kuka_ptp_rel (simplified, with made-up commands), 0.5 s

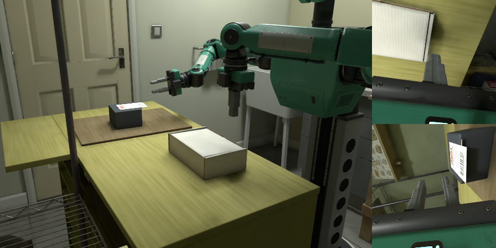R joints 78 89 -97 133 -16 -51 12, 569 -430 164, 99 -10 -12, -12 0 -99, 30. L joints 106 37 -95 97 -77 94 -122, 596 162 203, 0 1 -100, 3 100 1, 0. Torso joints 652. Base. Camera 1158 857 463, -48 -82 -32, -86 51 0

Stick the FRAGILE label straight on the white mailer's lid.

R: PTP_REL {A1 -6.22, A2 -5.09, A3 -2.79, A4 -6.38, A5 -11.11, A6 -1.54, A7 9.12}
R: GRIP(30.7)
